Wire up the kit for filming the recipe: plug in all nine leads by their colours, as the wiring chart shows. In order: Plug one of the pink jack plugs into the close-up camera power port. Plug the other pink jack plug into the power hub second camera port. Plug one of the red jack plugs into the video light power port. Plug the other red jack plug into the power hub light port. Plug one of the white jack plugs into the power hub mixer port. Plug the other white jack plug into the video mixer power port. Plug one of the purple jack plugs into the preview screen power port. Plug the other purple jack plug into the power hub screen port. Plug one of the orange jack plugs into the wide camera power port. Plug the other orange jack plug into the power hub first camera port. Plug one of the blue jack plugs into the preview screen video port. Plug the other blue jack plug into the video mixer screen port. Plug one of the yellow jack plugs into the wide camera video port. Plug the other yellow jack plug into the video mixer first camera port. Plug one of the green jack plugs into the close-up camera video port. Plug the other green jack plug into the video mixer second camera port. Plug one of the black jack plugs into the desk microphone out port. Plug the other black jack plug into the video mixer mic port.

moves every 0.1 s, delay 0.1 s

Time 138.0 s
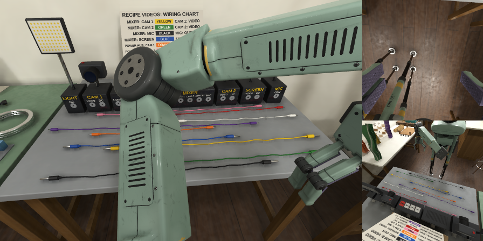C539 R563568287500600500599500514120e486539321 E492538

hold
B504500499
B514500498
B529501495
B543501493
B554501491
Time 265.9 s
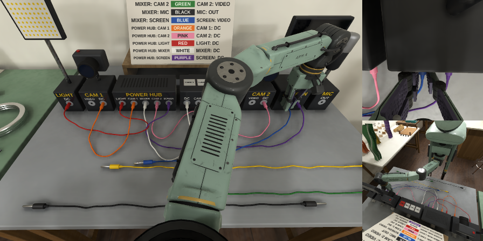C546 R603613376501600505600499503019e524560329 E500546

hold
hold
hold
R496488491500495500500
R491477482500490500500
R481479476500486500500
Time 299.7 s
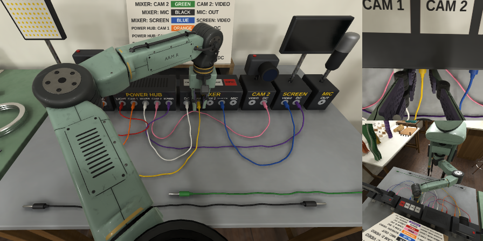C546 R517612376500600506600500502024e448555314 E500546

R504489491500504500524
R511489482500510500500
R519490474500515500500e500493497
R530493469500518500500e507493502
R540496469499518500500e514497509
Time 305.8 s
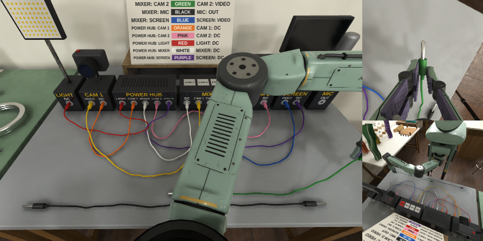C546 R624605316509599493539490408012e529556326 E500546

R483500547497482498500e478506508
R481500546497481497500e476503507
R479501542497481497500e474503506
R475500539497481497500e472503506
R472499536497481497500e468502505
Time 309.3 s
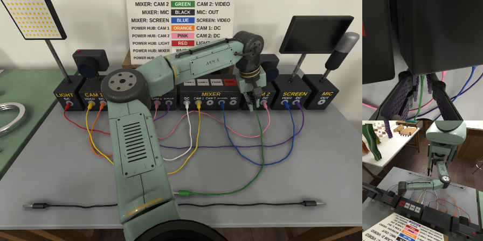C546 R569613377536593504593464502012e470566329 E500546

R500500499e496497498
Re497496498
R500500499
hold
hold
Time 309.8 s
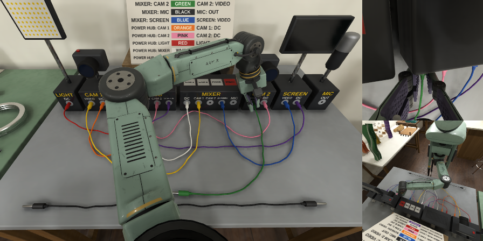C546 R569613376537593506593463502012e469564328 E500546

R500499499500500500510
hold
hold
hold
hold
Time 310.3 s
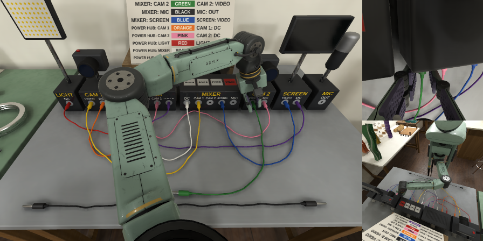C546 R569613376537593506593463502023e469564328 E500546

hold
R500492497
R500483493
R500479487
R500482484
R500491489
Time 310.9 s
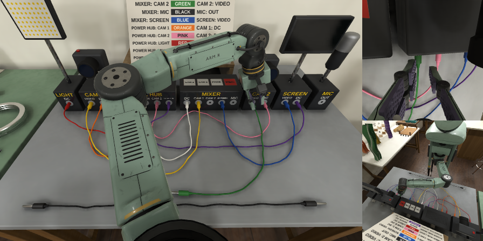C546 R569606372537593506593463502023e468562327 E500546

R500497496
hold
hold
B499498500
B497494500
B494487500
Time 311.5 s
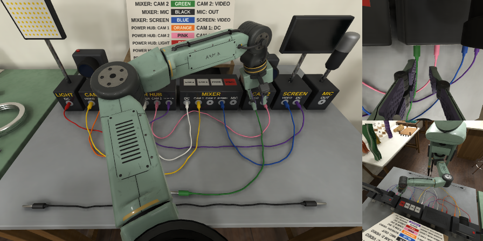C546 R569605370537593506593463502023e467560326 E500546

B490479500
B487472500
B484467500
B482463500
B482461501
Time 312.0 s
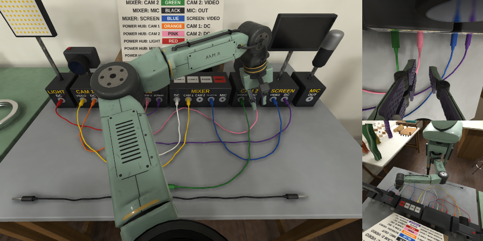C546 R569605370537593506593463502023e467560326 E500546

B481459501
B481460500
B481461500
B483464500
B485467500
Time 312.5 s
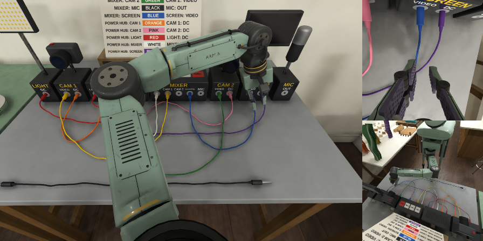C546 R569605370537593506593463502023e469560326 E500546

B487473500
B490480500
B493486500
hold
hold
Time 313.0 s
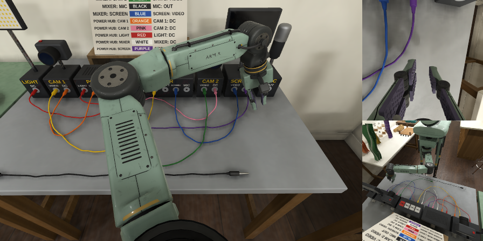C546 R569605370537593506593463502023e467560326 E500546

hold
hold
hold
hold
hold
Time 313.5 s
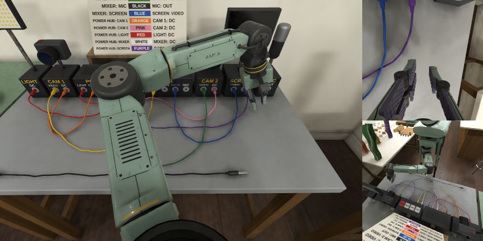C546 R569605370537593506593463502023e467560326 E500546

R481500491500508502500
R462500482500515504500
R452500478500518504500e466504484
R452500477500519504500e466503482
R454501478501518504500e468503481
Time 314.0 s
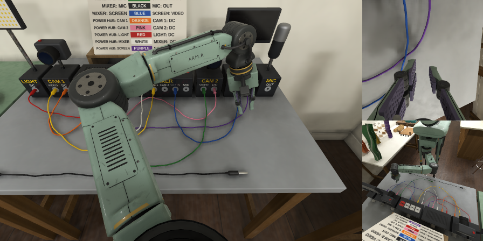C546 R552605362532595498593468480023e454562320 E500546

R453500478501519504500e469505480
R452500477501519505500e471504479
R453500478501519505500e472505478
R453501478501519505500e472505476
R453501478501518504500e473504474
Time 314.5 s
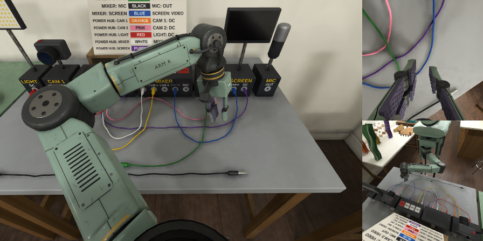C546 R527605351524597492582476449023e438565308 E500546

R452500478502519504500
R453500478502519504500
R453500478503519504500
R454500478503518503503e476500464
R453500478503518503500e477487457
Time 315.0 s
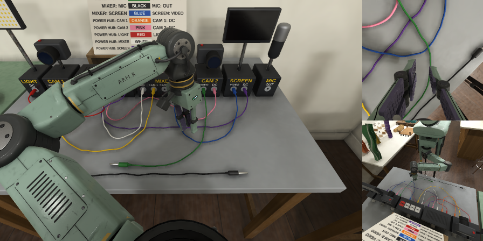C546 R505605340516598491564483425023e426569296 E500546

R451500478503519504500e478483452
R453500478503519503500e482482450
R453501478503519503500e484488449
R455500479503518502500e488490450
R455501480503518502500e489499451
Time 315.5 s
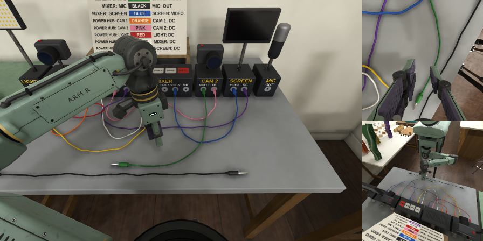C546 R477605328508600494533492406026e414561265 E500546

R458503481504518502500e492505455
R462506482504519501500e495504456
R469509486504519501500e497505463
R476511489503517501500e497512472
R487508494502511501500
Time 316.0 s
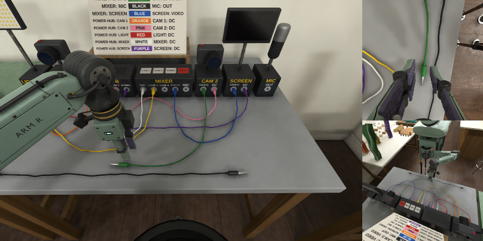C546 R460608320506600499503499400026e411564246 E500546

R495503498
hold
hold
R500501500500492500500
R500501500500484500500
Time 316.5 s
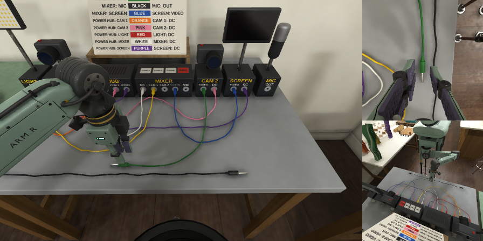C546 R458609319505600500501500400026e410566242 E500546

R500501500500481500500
R500501500500480500500e502491496
R500501500500480500500
R500501500500480500500
R500501501500481499500
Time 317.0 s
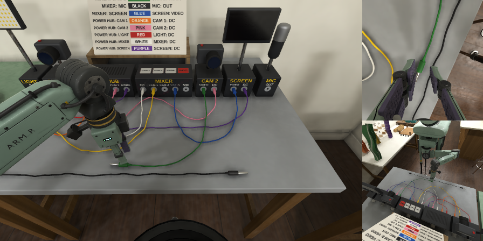C546 R458610319504600502533500406026e411563240 E500546

R500501501500481500500e502491496
R500501500500481500500
R501501500500481500500
R500502500500481500500
R500502500500481500500e502491496
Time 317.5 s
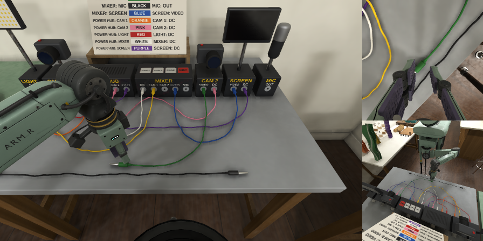C546 R458611319504600503564500423026e412560239 E500546

R500501500500481500500
R500501500500481500500
R500501500500481500500
R500501500500481500500e503490496
R500501500500480500500
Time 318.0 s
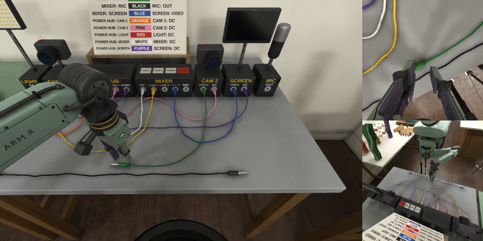C546 R458611319502600504587500450026e413556237 E500546

R500501500500481500500
R500501500501481500500
R500501500501481500500e504490497
R500501500500481500500e502494500
R500502500500481500500e497507503
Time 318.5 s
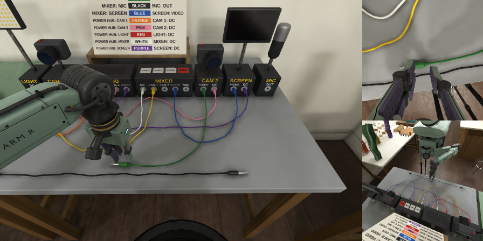C546 R458612319501600505599500484026e415550236 E500546

R500502500500481500500
R500501500500480500500
R500501500500480500500
R500501500500481500500
R500502500500481500500e498506503
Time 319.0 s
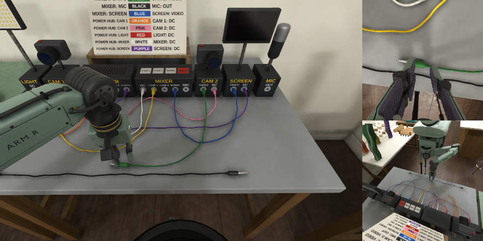C546 R458613319499600505598500520026e415550237 E500546

R500501500500481500500e496512504
R500501500500481499500
R500501500500481500500
R500501500500481500500
R500502500500481500500
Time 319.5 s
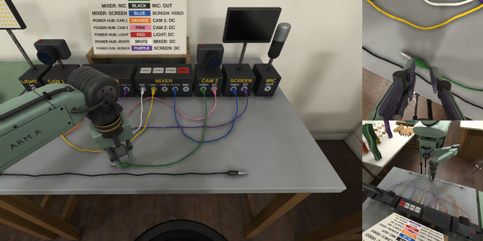C546 R458613319497600504583500556026e415550238 E500546

R500502500500481500500e498504503
R500501500500481500500e497508504
R500501500500481500500
R500501500500481500500
R501501500500481500500
